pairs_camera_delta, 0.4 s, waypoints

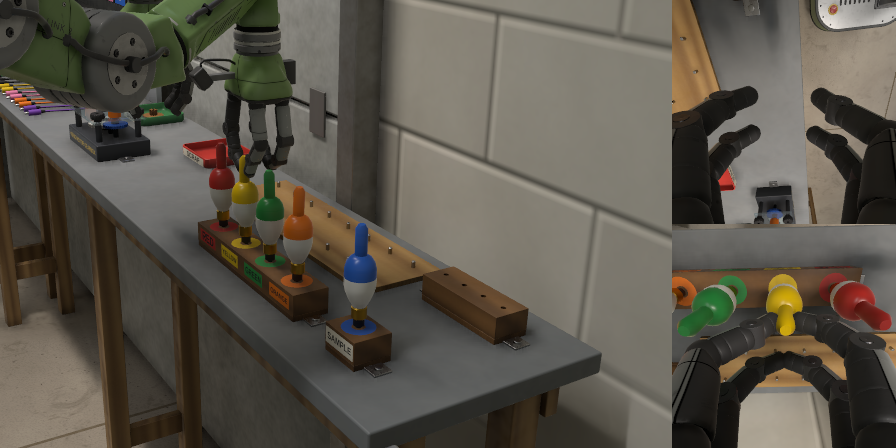R -103 -80 1201, -2 93 37, -53 -32 78, 6, tips 18 -9 145, 18 13 145, -18 4 143, -18 -5 143. L -268 -175 1325, -2 93 36, -91 14 -39, 42, tips 19 29 147, 18 -29 147, -18 -29 146, -18 29 147. Base. Camera 500, 2 -93 -36

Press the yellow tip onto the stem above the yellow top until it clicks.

R: position x=+0 y=-1 z=-2 rotation rx=-0.4 ry=+0.0 rz=+0.0 grip=-6 thumb thumb_x=+0 thumb_y=+31 thumb_z=-20 index index_x=+0 index_y=-44 index_z=-32 middle middle_x=+0 middle_y=-36 middle_z=-29 ring ring_x=+0 ring_y=+36 ring_z=-28 | L: position x=+1 y=+0 z=+1 rotation rx=+0.0 ry=+0.0 rz=+0.1 grip=-1 thumb thumb_x=+0 thumb_y=+1 thumb_z=+0 index index_x=+0 index_y=+0 index_z=+0 middle middle_x=+0 middle_y=+1 middle_z=+0 ring ring_x=+0 ring_y=+0 ring_z=+0 | base forward=+0 left=+0 turn_left=+0.0
